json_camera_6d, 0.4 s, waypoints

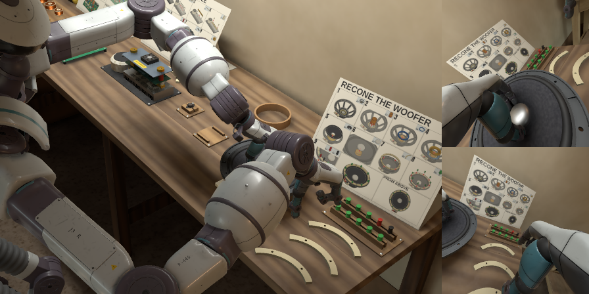R 237 147 1446, -4 80 60, 91 -22 35, 68, tips 22 1 152, 21 124 154, 9 55 93. L 133 61 1717, -4 79 61, -98 10 -19, 49, tips 21 -19 153, 30 -93 155, 6 -85 154. Base. Camera 1172, 3 -80 -60
{"right": {"position": [0.237, 0.147, 1.446], "rotation": [-0.410, -0.560, 0.720, 0.911, -0.219, 0.349], "gripper": 0.068, "thumb": [0.022, 0.001, 0.152], "index": [0.021, 0.124, 0.154], "middle": [0.009, 0.055, 0.093]}, "left": {"position": [0.133, 0.061, 1.717], "rotation": [0.217, 0.603, -0.768, -0.975, 0.104, -0.194], "gripper": 0.049, "thumb": [0.021, -0.019, 0.153], "index": [0.030, -0.093, 0.155], "middle": [0.006, -0.085, 0.154]}, "base": [0.000, 0.000, 0.000]}

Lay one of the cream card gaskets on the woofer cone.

{"right": {"position": [0.267, 0.198, 1.514], "rotation": [-0.609, -0.493, 0.621, 0.793, -0.346, 0.502], "gripper": 0.042, "thumb": [0.023, 0.021, 0.139], "index": [0.021, 0.108, 0.155], "middle": [0.009, 0.054, 0.093]}, "left": {"position": [0.134, 0.038, 1.700], "rotation": [0.217, 0.602, -0.768, -0.975, 0.105, -0.193], "gripper": 0.058, "thumb": [0.021, -0.014, 0.153], "index": [0.030, -0.098, 0.155], "middle": [0.006, -0.093, 0.154]}, "base": [0.000, 0.000, 0.000]}
